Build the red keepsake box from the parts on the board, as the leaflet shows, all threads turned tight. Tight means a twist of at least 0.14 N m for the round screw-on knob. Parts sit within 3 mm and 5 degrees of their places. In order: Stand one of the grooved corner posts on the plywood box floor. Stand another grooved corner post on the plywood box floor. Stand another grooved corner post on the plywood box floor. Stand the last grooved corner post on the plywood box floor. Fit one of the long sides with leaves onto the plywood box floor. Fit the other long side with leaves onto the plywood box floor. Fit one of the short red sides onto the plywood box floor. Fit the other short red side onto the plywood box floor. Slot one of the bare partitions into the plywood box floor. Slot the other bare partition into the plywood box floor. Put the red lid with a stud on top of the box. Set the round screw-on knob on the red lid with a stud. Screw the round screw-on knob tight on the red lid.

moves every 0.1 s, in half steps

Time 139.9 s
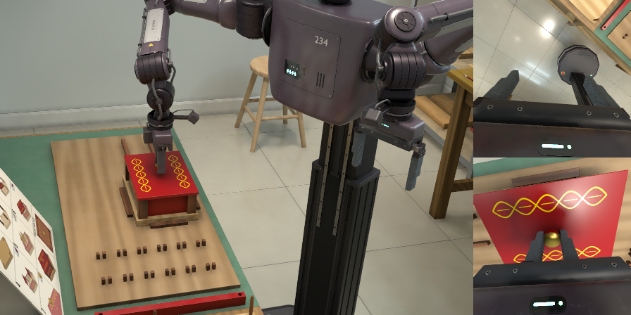C529 R464748675500600500524500403026e457649742 L581673550500600500426500567110e644592593

R500502500500500500510
R500502500500500500509
hold
hold
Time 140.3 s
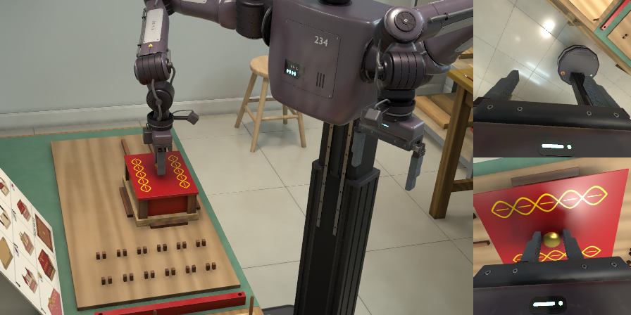C529 R463749675500600500524500403036e457649742 L581673550500600500426500567110e644592593

R503500501500496500500
R503498503500476500500
R503496503498450501500
R503496501498420501500
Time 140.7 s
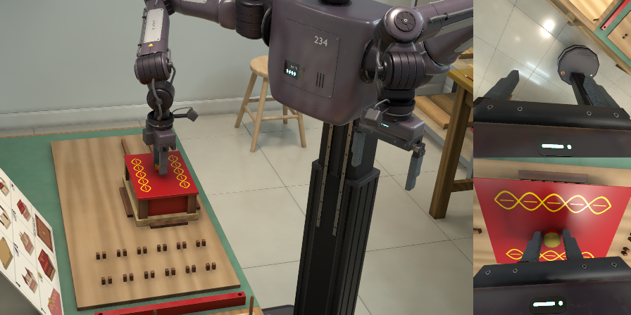C529 R464748675500600500550500413035e457649742 L581673550500600500426500567110e644592593

R501498502500396500500
R501500502500386500500
R500500500500384500500
R500498500500384500500e492494492
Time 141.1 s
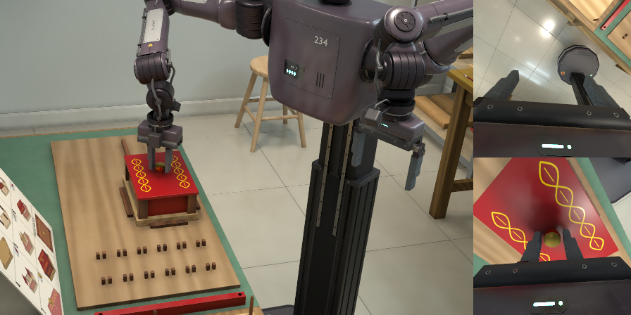C529 R464749675501600500598499482035e457649742 L581673550500600500426500567110e644592593

R501498502500384500500
R501498502499384503500
R503500503498386501500
R501500502500386500500
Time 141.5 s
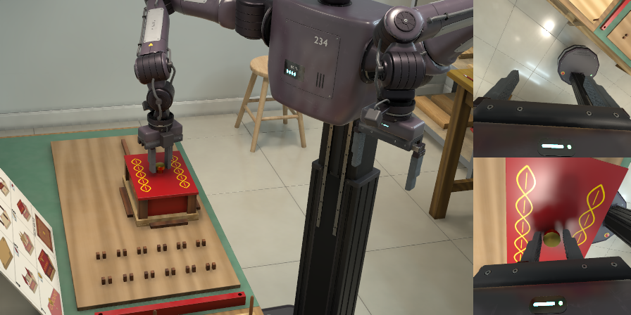C529 R464748675500600500583500556035e457649742 L581673550500600500426500567110e644592593

R500498500500384500500
R500498500498384501500
R503500501498384501500e498496494
R503500501500384500500
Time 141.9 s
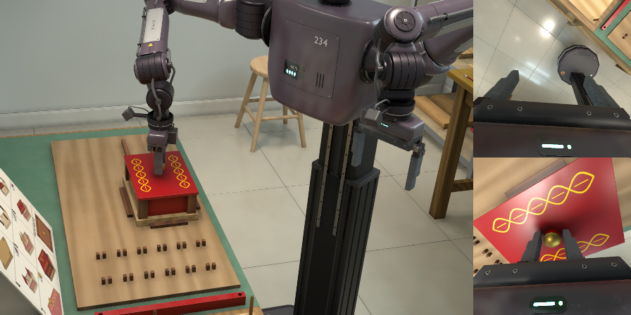C529 R463749675501600500508500600035e457648742 L581673550500600500426500567110e644592593

R500498500501384502500
R501498502500386500500
R503498501498386501500
R503500501498384501500
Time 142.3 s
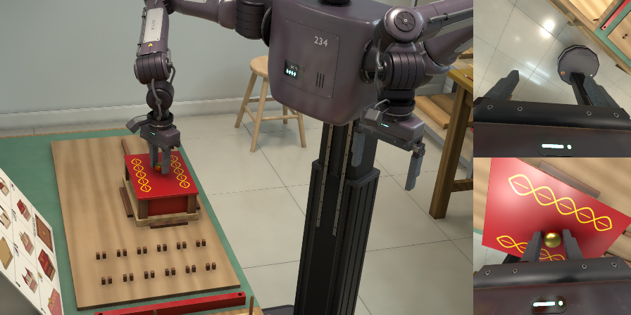C529 R463748675500600500428500569035e457648742 L581673550500600500426500567110e644592593

R503500501500384500500
R501498502500384500500e495494493
R501498502500384500500
R503498501498386501500
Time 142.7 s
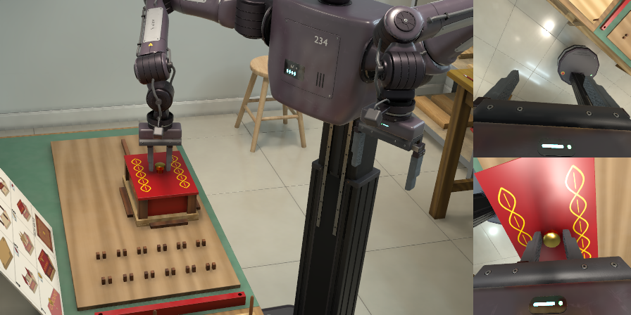C529 R463748675500600500403500476035e457648741 L581673550500600500426500567110e644592593

R503500503500386500500
R501500502500384500500
R501500502500388500500
R503498501500408500500
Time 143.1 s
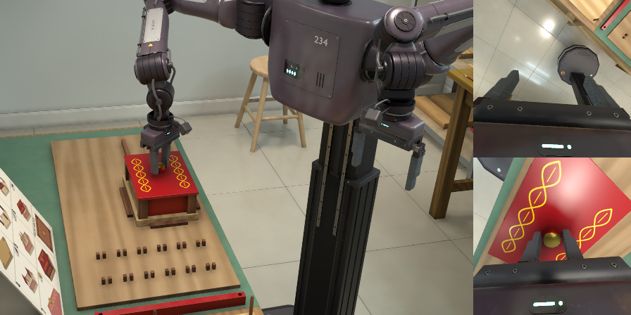C529 R464749675500600500454500411035e457648741 L581673550500600500426500567110e644592593

R503498501500434500494
R501498502500466500500
hold
hold
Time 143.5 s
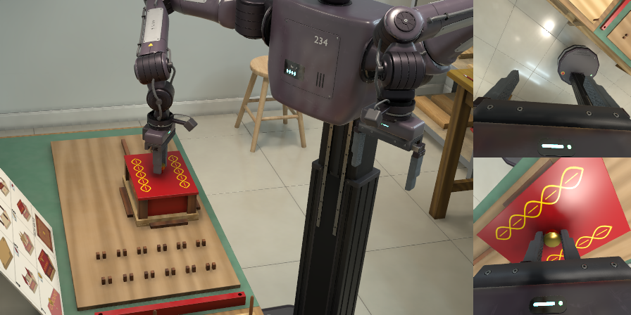C529 R464748675500600500475500403029e457648741 L581673550500600500426500567110e644592593

R502500499498500501494
hold
R503500501500504500494
R503500501500524500500e495494493
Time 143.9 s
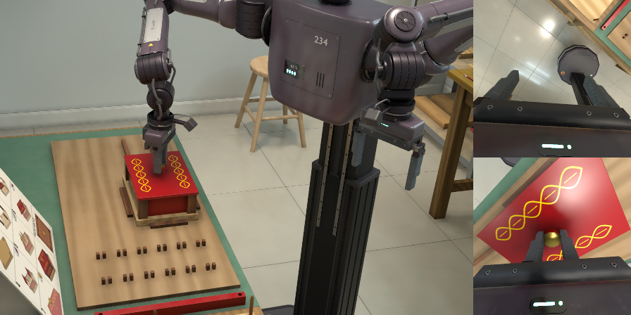C529 R464748675500600500471500404026e457648741 L581673550500600500426500567110e644592593

R503500501500550500494
R503500501500582500500
R503502501500606500500
R502502499500614500500
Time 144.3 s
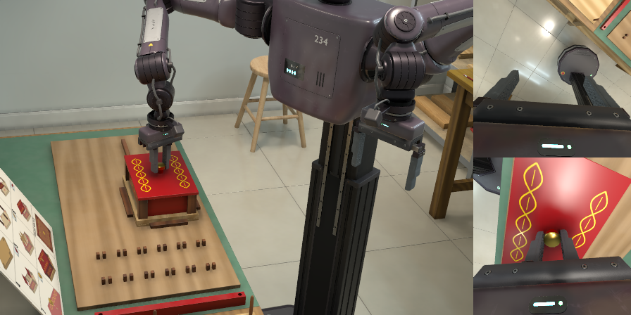C529 R464748675500600500418500443026e457648741 L581673551500600500426500567110e644591593

R500502500500614500500
R500502500500616500500
R501502502500616500500
R501502502500616500500e496498495
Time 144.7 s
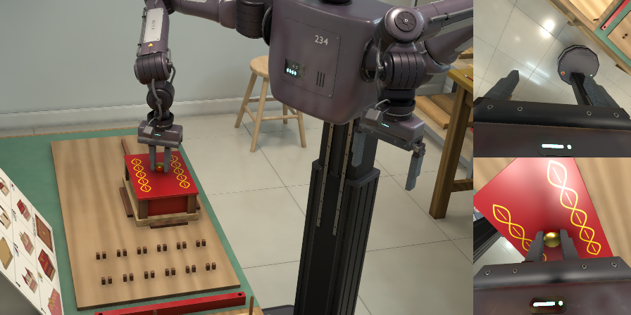C529 R464748675500600500404500528026e457648742 L581673550500600500426500567110e644591593

R500502500500616500500
R500502500500616500500
R501502502500616500500
R501502502500616500500
